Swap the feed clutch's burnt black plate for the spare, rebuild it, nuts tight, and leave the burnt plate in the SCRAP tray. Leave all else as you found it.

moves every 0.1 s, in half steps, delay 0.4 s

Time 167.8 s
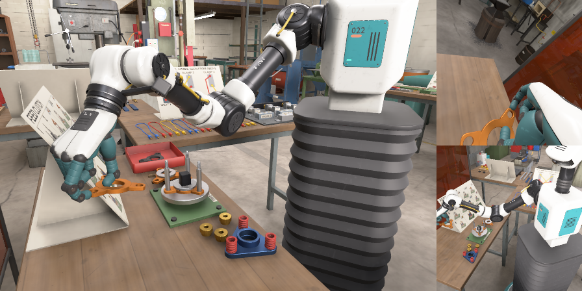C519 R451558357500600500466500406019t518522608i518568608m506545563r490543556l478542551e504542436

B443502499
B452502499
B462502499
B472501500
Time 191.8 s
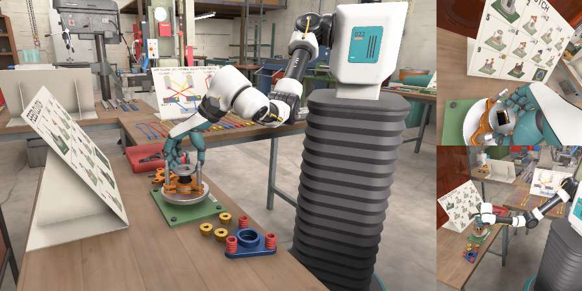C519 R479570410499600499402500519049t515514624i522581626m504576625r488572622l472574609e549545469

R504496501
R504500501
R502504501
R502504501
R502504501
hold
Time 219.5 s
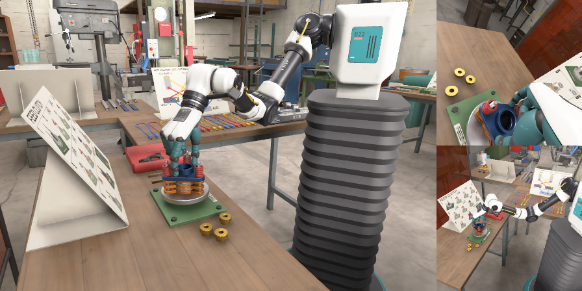C519 R479569408501600500448500415040t515509624i515585626m506544567r490542558l478540553e536550488

R504492501
R502470501r500500502l501500502
R502452501r500499501
R502460501r500499501
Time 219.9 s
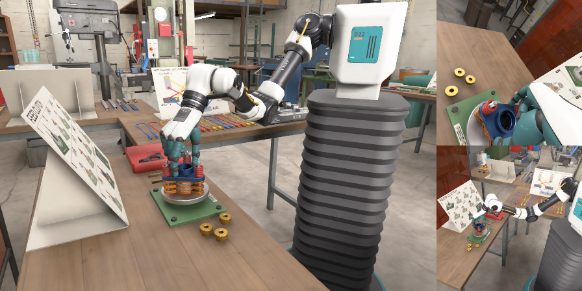C519 R479569408501600500448501415040t515509624i515585626m506543574r490541564l478539557e536550488

hold
R504494501
hold
hold
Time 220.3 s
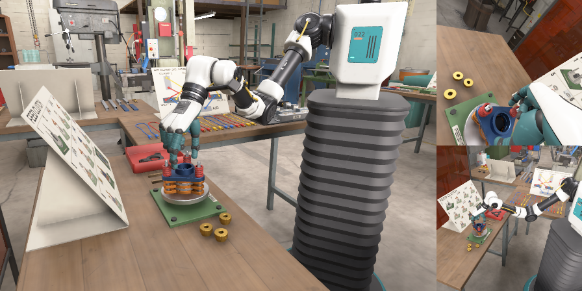C519 R479563408501600500448500415040t515509624i515585626m506543574r490541566l479539559e535548487

Rt500498500i501503500m500500504
Rt500492501i503510501m499505523
Rt500484500i506515500m499529544
Rt500482499i506515499m500552545
Rt500487498i506511498m501556528
Rm501535507
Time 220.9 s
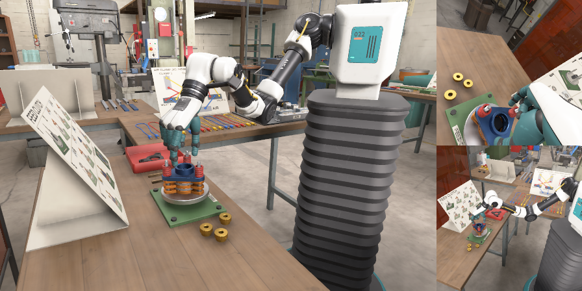C519 R480562408501600500448501415040t515509624i515585626m506543574r490540566l479539560e534548487

Rm501518500
hold
R502492501t500505501i500493501m500492501
R503470499t500511501i500486501m500487500
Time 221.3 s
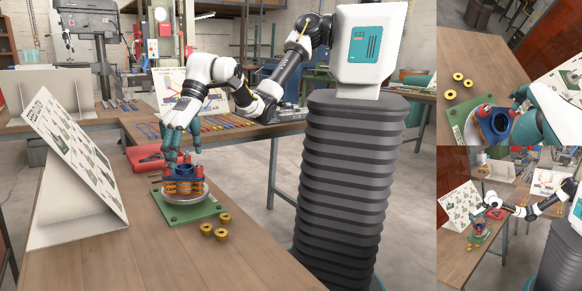C519 R480562408501600500448501415091t515490624i522603625m505588625r490540566l479539560e534548487

R507448494500498500500t500515501i500487500m500488500
R520452465500494500500t500513500i500489500m500488500
R532476433500488500500t500512500i500489500m500488500
R543496411500484500500t500512500i500488500m500488500
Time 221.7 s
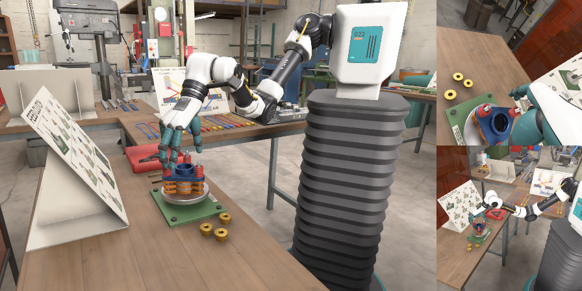C519 R479562408501600500448501415096t515489623i524604625m506604625r490540566l479539560e534548486

R543506410499484502500t500513500i500489500m500488500
R538532424499486502500t500511500i500495500m500495500
R529560442499490502500t500503500i500495500m500495500
R523582457499492502500t500502500i500496500m500497500
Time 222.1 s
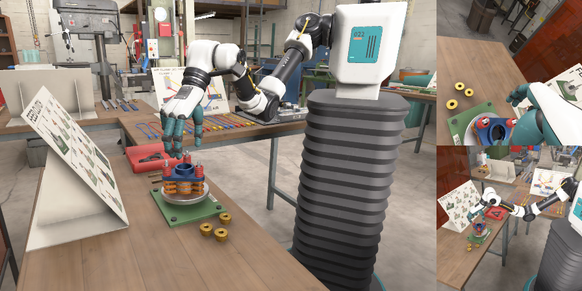C519 R482555401501600500451501413066t515506624i524587626m506586625r490540566l479539560e536544478

R521586463499494502500i500498500m500498500
R519592467499494502500t501511498i499495499m500494498r500500498l500500498
R517586468497494501500t500504499i500497499m500497499r500499500l500499500
R512556481t501512498i499493499m500493499r500500498l500500498
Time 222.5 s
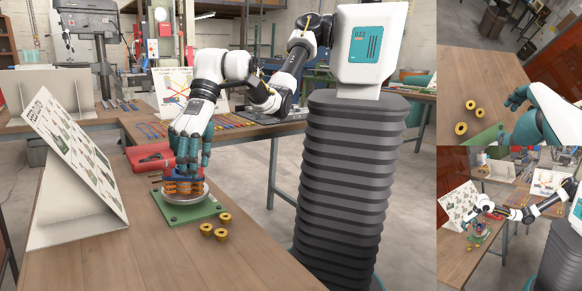C519 R490562385501600501460501408043t515518624i524577626m506577625r490540566l479539560e543539467

Rt499496501i500502501m500502501r500500501l500500501
Rm500503501
hold
Rr500500501
